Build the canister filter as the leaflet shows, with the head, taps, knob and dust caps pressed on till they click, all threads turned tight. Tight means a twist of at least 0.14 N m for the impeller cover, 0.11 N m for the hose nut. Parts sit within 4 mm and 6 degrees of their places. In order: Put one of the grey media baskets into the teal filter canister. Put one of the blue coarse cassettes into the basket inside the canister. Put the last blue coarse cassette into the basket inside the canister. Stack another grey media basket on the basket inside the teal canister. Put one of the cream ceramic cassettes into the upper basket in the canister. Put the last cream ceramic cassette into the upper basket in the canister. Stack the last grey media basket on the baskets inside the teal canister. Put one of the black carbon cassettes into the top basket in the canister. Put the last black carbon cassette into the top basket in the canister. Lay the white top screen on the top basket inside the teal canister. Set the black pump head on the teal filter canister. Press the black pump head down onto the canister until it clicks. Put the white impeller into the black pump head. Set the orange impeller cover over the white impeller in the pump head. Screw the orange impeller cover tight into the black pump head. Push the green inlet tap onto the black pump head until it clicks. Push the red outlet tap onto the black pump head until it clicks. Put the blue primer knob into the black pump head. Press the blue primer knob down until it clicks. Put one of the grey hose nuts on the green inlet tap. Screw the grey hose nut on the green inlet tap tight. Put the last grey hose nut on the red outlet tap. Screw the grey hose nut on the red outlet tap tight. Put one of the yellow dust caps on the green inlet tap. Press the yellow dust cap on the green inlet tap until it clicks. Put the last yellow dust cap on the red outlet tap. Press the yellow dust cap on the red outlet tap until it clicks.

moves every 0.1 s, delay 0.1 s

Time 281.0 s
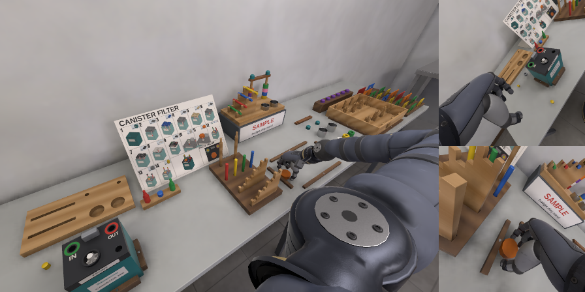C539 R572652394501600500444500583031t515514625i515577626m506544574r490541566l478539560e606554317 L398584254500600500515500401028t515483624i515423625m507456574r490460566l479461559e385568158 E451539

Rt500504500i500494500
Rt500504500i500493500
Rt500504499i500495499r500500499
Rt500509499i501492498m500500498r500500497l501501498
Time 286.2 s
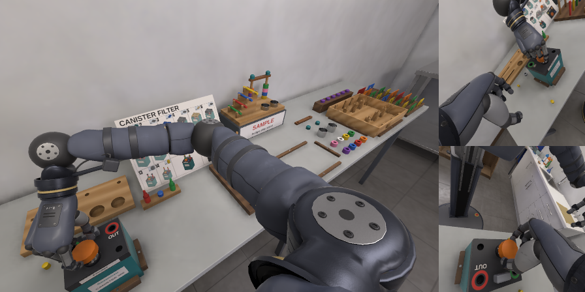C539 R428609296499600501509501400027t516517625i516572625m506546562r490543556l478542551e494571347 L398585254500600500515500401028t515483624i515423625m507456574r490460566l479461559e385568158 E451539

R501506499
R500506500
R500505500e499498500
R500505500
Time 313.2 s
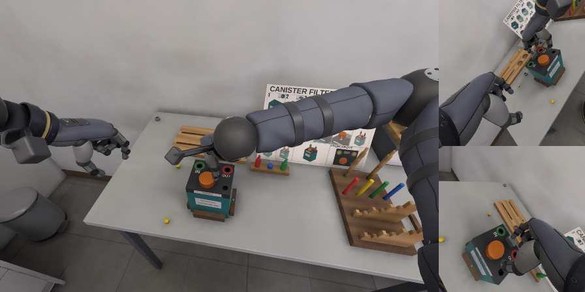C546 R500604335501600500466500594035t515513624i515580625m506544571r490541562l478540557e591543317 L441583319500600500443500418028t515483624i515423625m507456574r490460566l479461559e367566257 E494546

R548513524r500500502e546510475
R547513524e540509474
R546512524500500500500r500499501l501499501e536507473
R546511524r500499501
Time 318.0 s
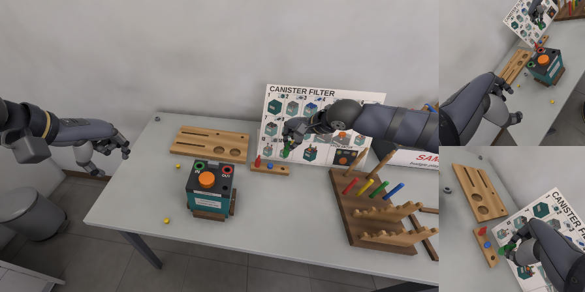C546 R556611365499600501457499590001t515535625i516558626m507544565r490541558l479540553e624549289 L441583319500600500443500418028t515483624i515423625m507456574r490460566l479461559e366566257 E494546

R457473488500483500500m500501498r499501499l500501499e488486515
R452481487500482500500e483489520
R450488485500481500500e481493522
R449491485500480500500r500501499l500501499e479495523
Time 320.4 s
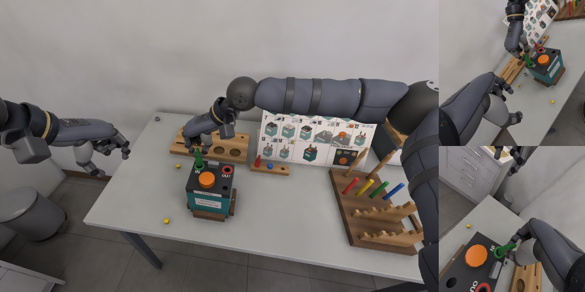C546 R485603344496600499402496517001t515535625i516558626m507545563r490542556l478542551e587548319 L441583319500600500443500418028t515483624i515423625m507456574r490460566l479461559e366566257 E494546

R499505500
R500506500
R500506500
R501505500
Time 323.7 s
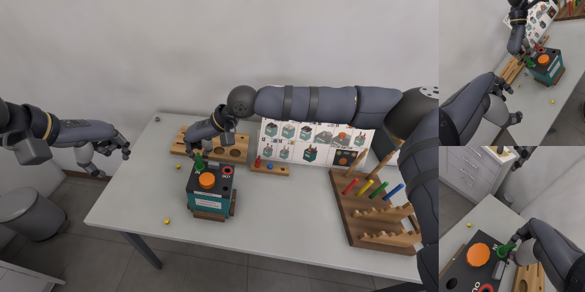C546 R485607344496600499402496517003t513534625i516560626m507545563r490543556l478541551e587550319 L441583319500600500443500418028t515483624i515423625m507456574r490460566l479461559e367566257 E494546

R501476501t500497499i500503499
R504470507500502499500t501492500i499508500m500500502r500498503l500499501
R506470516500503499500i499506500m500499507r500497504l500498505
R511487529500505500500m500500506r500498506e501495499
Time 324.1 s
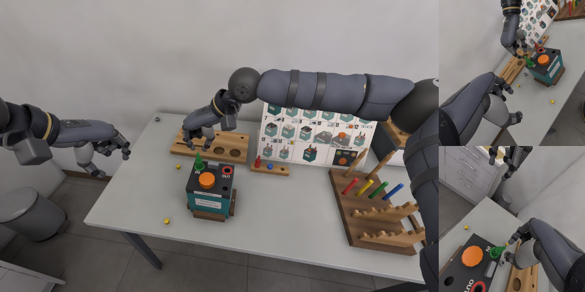C546 R486595348496600500402496520012t514528624i516566626m507544565r490541558l478540553e587545319 L441583319500600500443500418028t515483624i515423625m507456574r490460566l479461559e367566257 E494546

R515507540500508500500m500500503l500499503e499505501
R518518545500509499500t501500500m500499504l501500502e499510501
R520519545500509499500r500500502l501500502e497510502
R524519540500510499500m500499504r500500502
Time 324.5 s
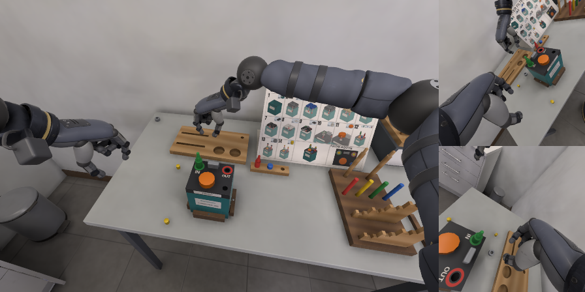C546 R494599366497600499405497532013t515526624i516567625m507543571r490540563l479539557e586548319 L441583319500600500443500418028t515483624i515423625m507456574r490460566l479461559e367566257 E494546

R530521533501510499500r500500502l500500502
R537522523501511499500m499501502r500500502l500500502
R543521514501511499500r500500502
R546520502500510499500e531504484
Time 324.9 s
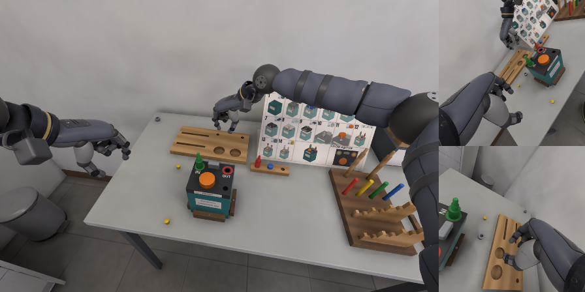C546 R510609377498600500412498547014t515527624i516567625m506543574r490540565l479539559e593553317 L441583319500600500443500418028t515483624i515423625m507456574r490460566l479461559e367566257 E494546

R547519494500510499500e534501480
R547518489500509499500e535501478
R545517487500508499500
R538520488500507499500
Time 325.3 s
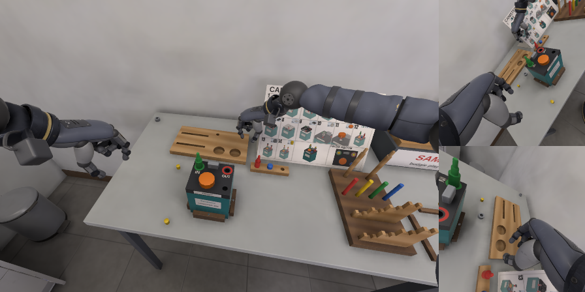C546 R530617374499600501419499558014t515527624i516567625m506543574r490540566l479539559e608554307 L441583319500600500443500418028t515483624i515423625m507456574r490460566l479461559e367566257 E494546

R529525491500506499500
R516525495
R506522499500501500500
R501514500
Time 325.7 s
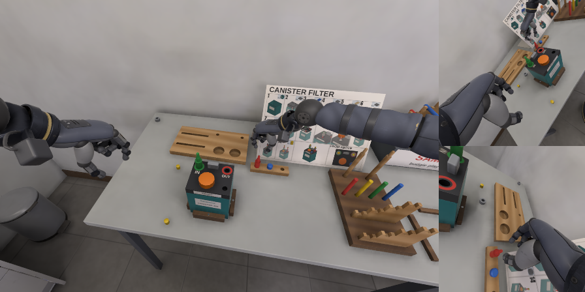C546 R538628371500600501422500563014t515527624i516567625m506543574r490540566l479539559e612558303 L441583319500600500443500418028t515483624i515423625m507456574r490460566l479461559e366566257 E494546

hold
hold
hold
hold
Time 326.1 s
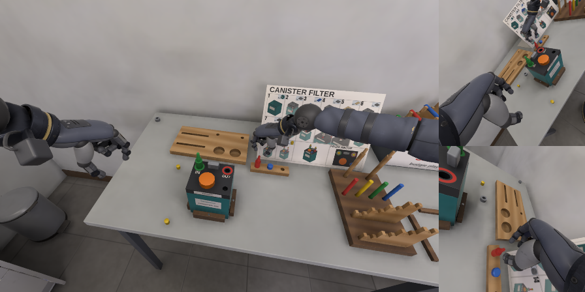C546 R538629371500600501422500563014t515527624i516567625m506543574r490540566l479539559e612559303 L441583319500600500443500418028t515483624i515423625m507456574r490460566l479461559e367566257 E494546

R499508500t500499500i500501500
R499517500
R500523500499500500500e495507504
R500523500i499500500e495506504
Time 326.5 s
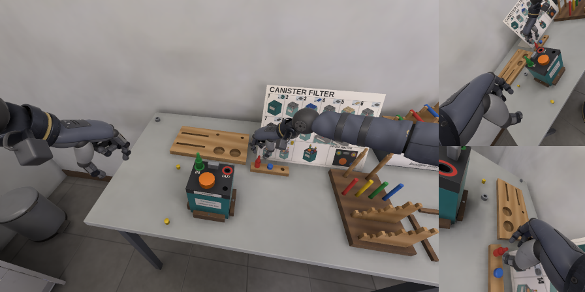C546 R538635371500600500422500563015t515526624i516568625m506544574r490540566l479539559e611561304 L441583319500600500443500418028t515483624i515423625m507456574r490460566l479461559e367566257 E494546

R500518500
R499512499
R500506500
hold
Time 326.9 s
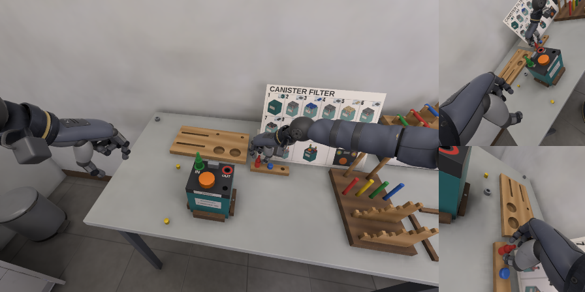C546 R538640371500600500422500563015t515526624i515568626m506544574r490540566l479539559e610563305 L441583319500600500443500418028t515483624i515423625m507456574r490460566l479461559e367566257 E494546

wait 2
Rt500505500i500494500
hold
Ri500494500
Rt500504500i501494500
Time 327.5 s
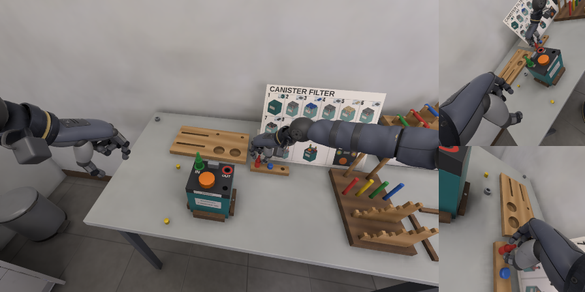C546 R538640371500600500422500563009t515530624i515563626m506544574r490540566l479539559e610563305 L441583319500600500443500418028t515483624i515423625m507456574r490460566l479461559e367566257 E494546

Rt500504500i501494500
Rt500504500i501494500
Rt500502500i501494500
Rt500504499i500494498
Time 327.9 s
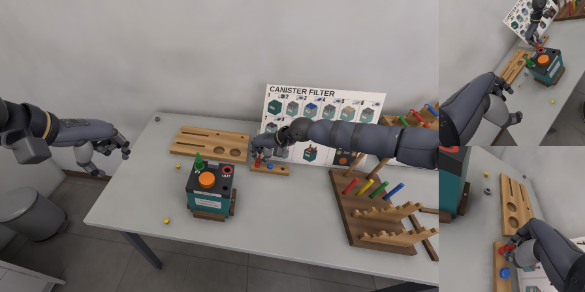C546 R538640371500600500422500563004t515533625i516559626m506544574r490540566l479539559e610563305 L441583319500600500443500418028t515483624i515423625m507456574r490460566l479461559e367566257 E494546

Rt501510497i502489496m500500497r500500497l500500498
Rt501515495i502486494l501500497
R500494500m501500497r500500497
R500483500t501516495i502485494m501500497r500500497l501501497
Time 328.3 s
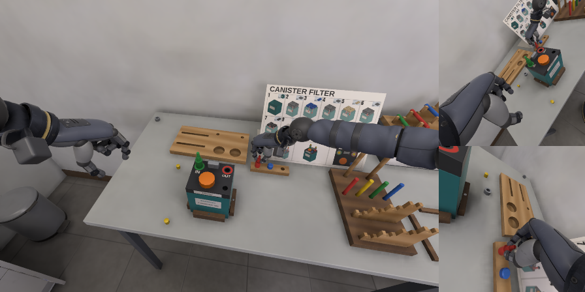C546 R538640371500600500422500563002t515533624i516557626m506544572r490540563l479539557e610562305 L441583319500600500443500418028t515483624i515423625m507456574r490460566l479461559e367566257 E494546

R498470498t502515495m500500497r500500497
R495461495m500500497r500500497l500500498
R489457490m500500497r500500497l500500498e505479497
R482459483
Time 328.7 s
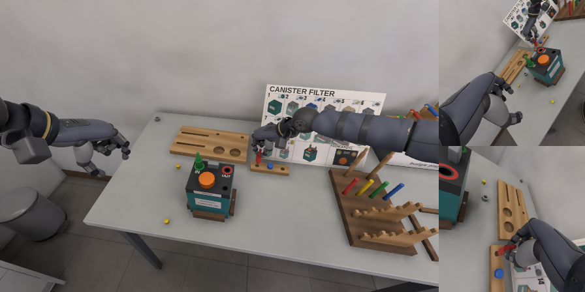C546 R537626370500600500422500563002t515534624i516557626m506544568r490540560l479540555e612556303 L441583319500600500443500418028t515483624i515423625m507456574r490460566l479461559e367566257 E494546

R476465477m500500497r500501497l500501498
R473469473499501500500
R471471472m500500497l500501498
R470472471r499501499
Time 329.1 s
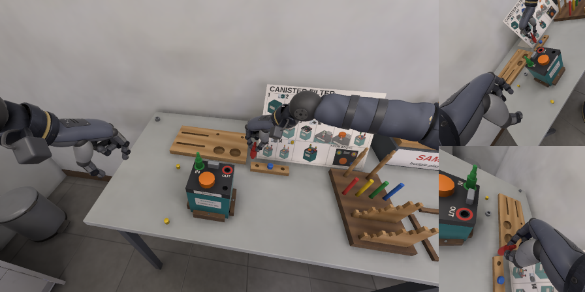C546 R526611359500600500423500564002t515534624i516557626m507544565r490541557l479541552e612549303 L441583319500600500443500418028t515483624i515423625m507456574r490460566l479461559e367566257 E494546

R470473471e490483507
R470472471500501500500m500501499r499501499l500501499
R472477473
R475485475
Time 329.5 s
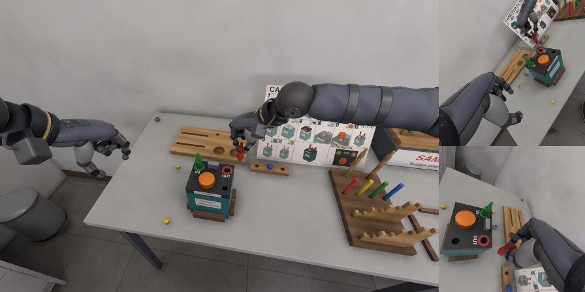C546 R513599347500600500423500564002t515534624i516557626m507545563r490542556l478542551e607542307 L441583319500600500443500418028t515483624i515423625m507456574r490460566l479461559e367566257 E494546

R482498482
R491512492
R498516498
R500509499
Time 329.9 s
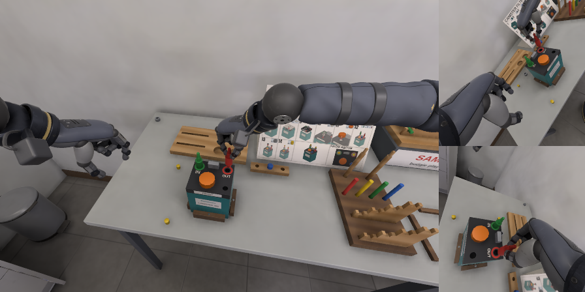C546 R507600341500600500424500564002t515534624i516557626m507545563r490542556l478542551e604543309 L441583319500600500443500418028t515483624i515423625m507456574r490460566l479461559e367566257 E494546

hold
hold
hold
R500501501
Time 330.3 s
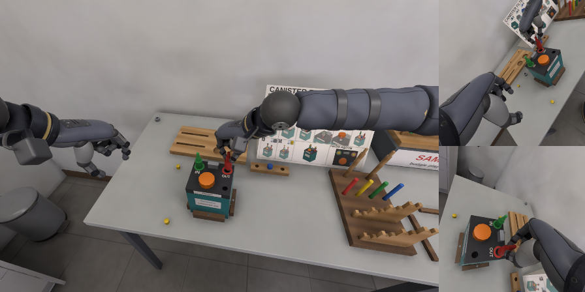C546 R506602340500600500423500564002t515534624i516557626m507545563r490542556l478542551e604544309 L441583319500600500443500418028t515483624i515423625m507456574r490460566l479461559e367566257 E494546

R500503501501500501500
R499505501
R500505500
R500506500
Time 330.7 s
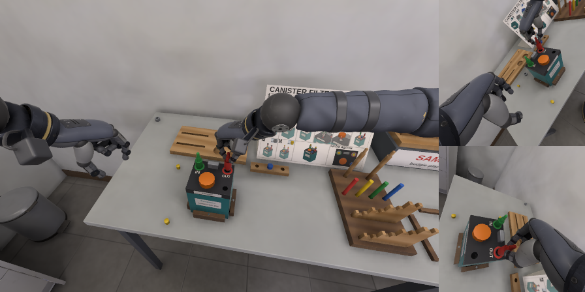C546 R506603341499600501423499564002t515534624i516557626m507545563r490542556l478542551e604545309 L441583319500600500443500418028t515483624i515423625m507456574r490460566l479461559e366566257 E494546

R500506500
R500505500
R500505500
R500506500
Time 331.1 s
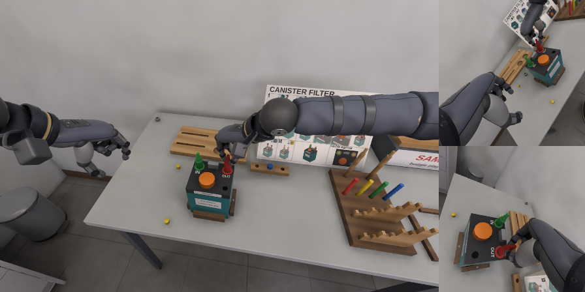C546 R506606341499600501423499564002t515534624i516557626m507545563r490542556l478542551e604546310 L441583319500600500443500418028t515483624i515423625m507456574r490460566l479461559e367566257 E494546

R500505500
Re500498500
hold
hold
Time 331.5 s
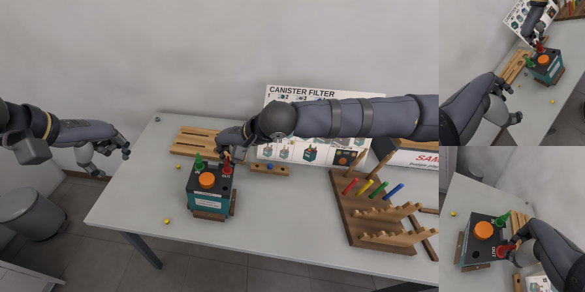C546 R506607341499600501423499564002t515534624i516557626m507545563r490542556l478542551e604546310 L441583319500600500443500418028t515483624i515423625m507456574r490460566l479461559e367566257 E494546

hold
R500503500
R500505500t504523491i504478490l501499501
R500509500t505533485i506469484
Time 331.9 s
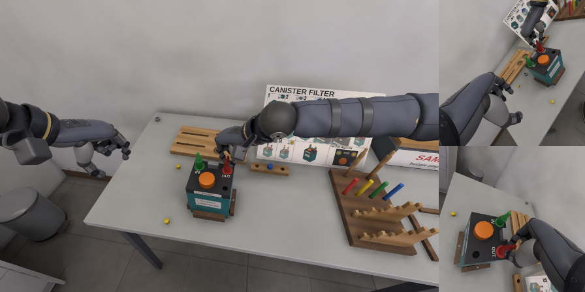C546 R506607341499600501423499564002t515534624i516556625m507545563r490542556l478542551e604546310 L441583319500600500443500418028t515483624i515423625m507456574r490460566l479461559e367566257 E494546

R501512500500500500500i506468483r500501500
R501515499i506468483
R501518500t504532485i506467482l500501500
R501519500
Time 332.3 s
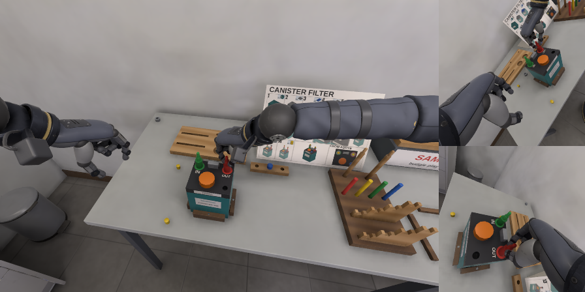C546 R506608342498600503423497564001t514534624i516556625m507545563r490543556l478541551e604548311 L441583319500600500443500418028t515483624i515423625m507456574r490460566l479461559e366566258 E494546

R501519500
R501514500
R501508500
R501502500
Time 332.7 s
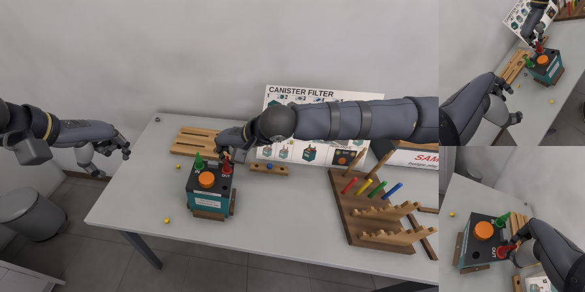C546 R506608342498600503423497564001t514534624i516556625m507545563r490543556l478542551e604547311 L441583319500600500443500418028t515483624i515423625m507456574r490460566l479461559e366566258 E494546

R501498500
R500497500
hold
hold
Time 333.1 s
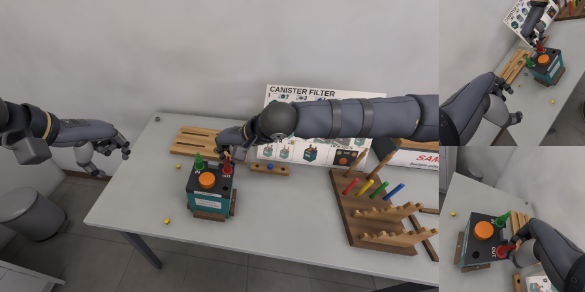C546 R506607341499600501423499564001t514534624i516556625m507545563r490543556l478542551e604547310 L441583319500600500443500418028t515483624i515423625m507456574r490460566l479461559e367566257 E494546

hold
R500500500
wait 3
R500498499t504529488i505472486
Rt502512496i502488495
R500497500t500499500i500501500
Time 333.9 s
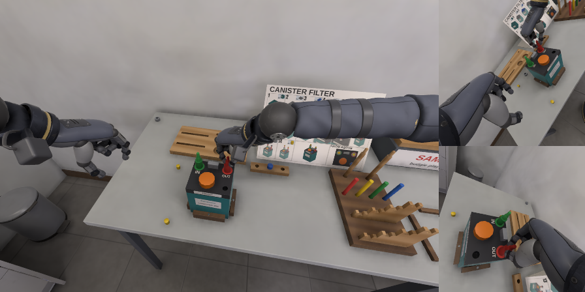C546 R506607341499600501423499564002t514534624i516556626m507545563r490543556l478542551e604547310 L441583319500600500443500418028t515483624i515423625m507456574r490460566l479461559e367566257 E494546

R500495500t500498500i500502500
R500486499t500497500i500502500
R501477500t500497500i499503500
R506472504500502500500t500494500i499509500m500498503r500498503l501498502
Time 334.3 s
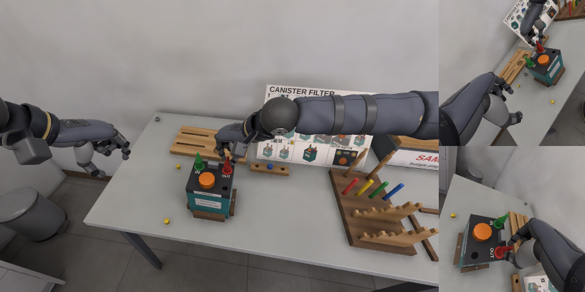C546 R506601341499600501423498564006t514531624i516559626m507545563r490543556l478542551e604544309 L441583319500600500443500418028t515483624i515423625m507456574r490460566l479461559e367566257 E494546

R514475508500505500500m500499504r500497504l500499503
R523495514500508500500t501497500m500499508r500498506l501498505
R531519519499510499500l500499503
R534531521499511500500e514513489
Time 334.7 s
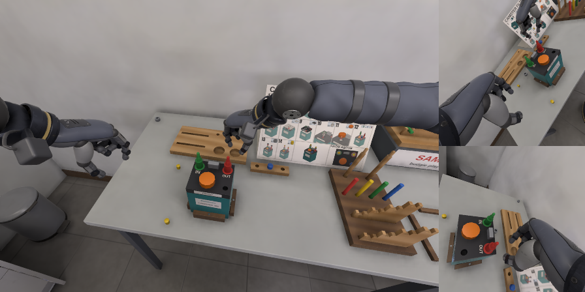C546 R515599347499600501431499572014t515526624i515567626m507543570r490540562l478540556e610544305 L441583319500600500443500418028t515483624i515423625m507456574r490460566l479461559e367566257 E494546

R534532522500511500500m499500502r500500502l500500502e515511488
R534531521500511500500m499500502r500500502
R533530521500511500500t500501500m500500502r500500502
R533530521500511499500m500500502r500500502l501500502
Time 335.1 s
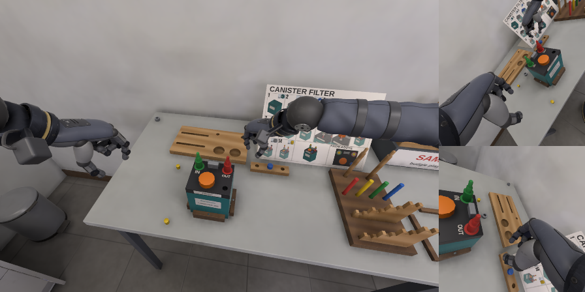C546 R530613356499600501444499583014t515526624i516568626m506543573r490540564l478540558e615550300 L441583319500600500443500418028t515483624i515423625m507456574r490460566l479461559e367566257 E494546

R534531521500511499500r500500502
R534531521500511500500
R533530521500510500500l500499501
R527531517500509500500
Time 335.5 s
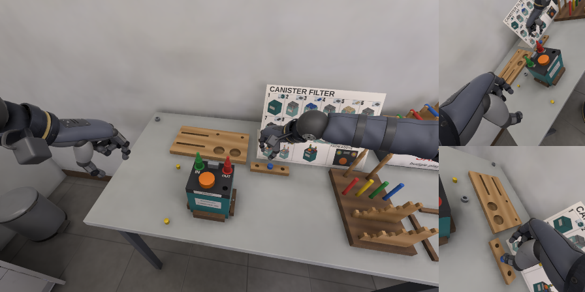C546 R545626366500600500458500591014t515527624i516568626m506543574r490540566l479540559e618556297 L441583319500600500443500418028t515483624i515423625m507456574r490460566l479461559e367566257 E494546

R520531512500507500500e498511501
R510528507e497507503
R503523502501501500500
R500513500
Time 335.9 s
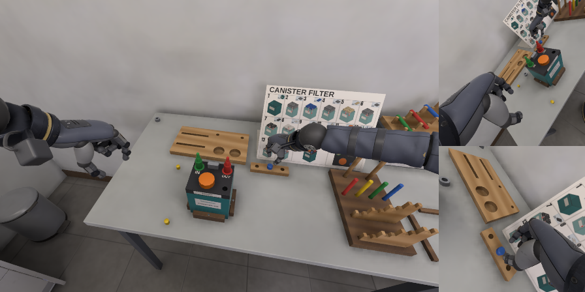C546 R551638369499600500464500593014t515527624i515568626m506543574r490540566l478539560e617560298 L441583319500600500443500418028t515483624i515423625m507456574r490460566l479461559e367566257 E494546

hold
hold
hold
R500504500t500496500i500503499
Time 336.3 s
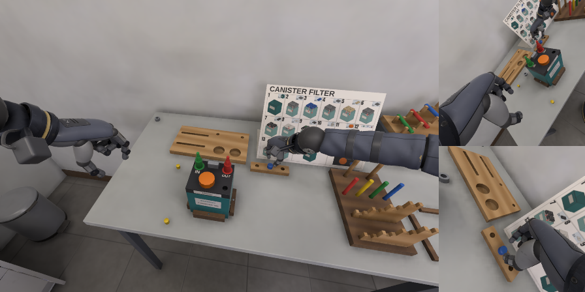C546 R550639369500600500464499593014t515527624i515568626m506543574r490540566l478539560e617561298 L441583319500600500443500418028t515483624i515423625m507456574r490460566l479461559e367566257 E494546

R500508500t500494500i500505499
R500513500500500499500t500495500
R500515500
R499514500
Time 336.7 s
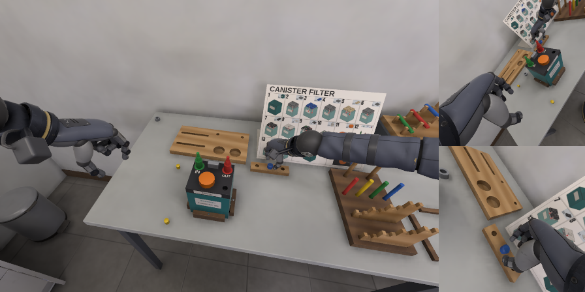C546 R551644369500600500464500593021t515522624i516572625m506543574r490540566l478539560e616563299 L441583319500600500443500418028t515483624i515423625m507456574r490460566l479461559e367566257 E494546

R500509500
R500505500
R500501500
hold
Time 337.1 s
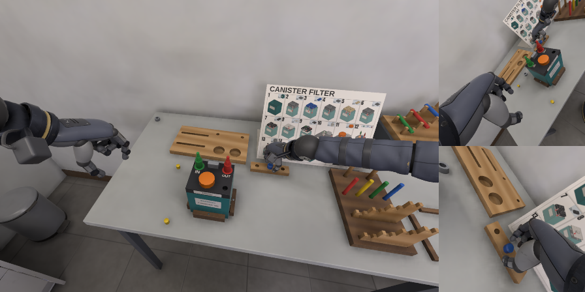C546 R550647369500600500464500593022t515521624i516573625m506543574r490540566l478539560e615565300 L441583319500600500443500418028t515483624i515423625m507456574r490460566l479461559e367566257 E494546

hold
Rt500505500i499498500
Ri499497500
Rt500505500
Rt500504500i500496500
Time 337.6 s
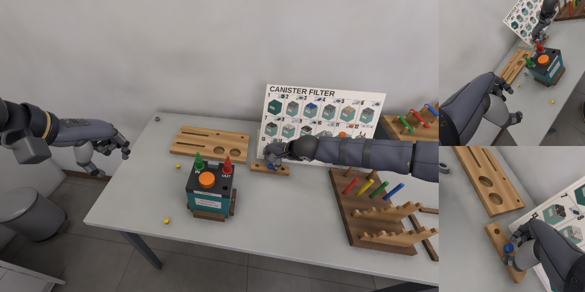C546 R550647369500600500464500593016t515526624i515571625m506543574r490540566l478539560e615564299 L441583319500600500443500418028t515483624i515423625m507456574r490460566l479461559e367566257 E494546

Rt500504500
Rt500504500i500496500
Rt500504500i500496500
Rt500504500
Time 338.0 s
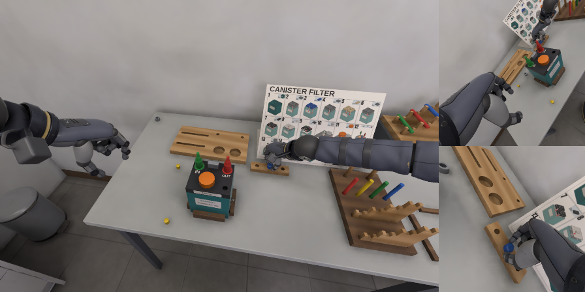C546 R550647369500600500464500593010t515530624i515567625m506543574r490540566l478539560e615564299 L441583319500600500443500418028t515483624i515423625m507456574r490460566l479461559e367566257 E494546

Rt500504500i500496500
Rt500499500i500496500
Rt500502499i500498500
Rt500507498i501495499m500500499r500500498l501500498
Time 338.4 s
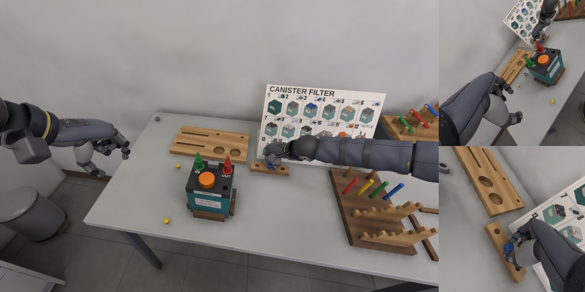C546 R550647369500600500464500593009t515530625i515565626m506543574r490540566l478539560e615564299 L441583319500600500443500418028t515483624i515423625m507456574r490460566l479461559e367566257 E494546

Rt501513496i501491497m500500497r500500497
Rl501501497
R500498500t501512497i501489497m500500497r500500497
R500488500m500500497r500500497l501500497
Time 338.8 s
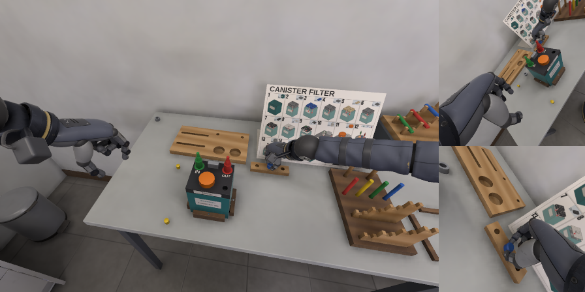C546 R550647369500600500464500593006t515533624i515565625m506543571r490540563l479540557e615564299 L441583319500600500443500418028t515483624i515423625m507456574r490460566l479461559e367566257 E494546

R498476500i502489497m500500497l500500498
R491467498500497500500m500500497r500500497l500500498
R481463495500492500500m500500497l500500498e499481503
R469466493500487500500
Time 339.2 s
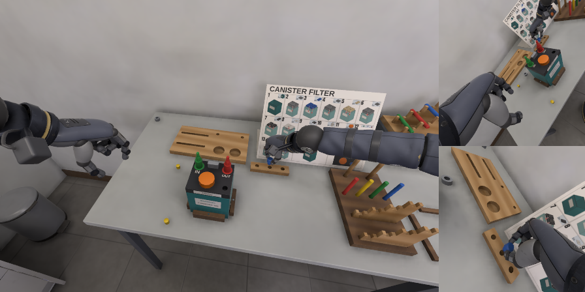C546 R546634368500600501459500591006t515533624i515565625m506544567r490540560l479540554e616559299 L441583319500600500443500418028t515483624i515423625m507456574r490460566l479461559e366566257 E494546

R459472491500484500500m500500497r500501497l500501498
R456476491499483500500
R456476491499483500500
R456475490500483500500m500501498r500501499l500501499e480486517 Le500499500
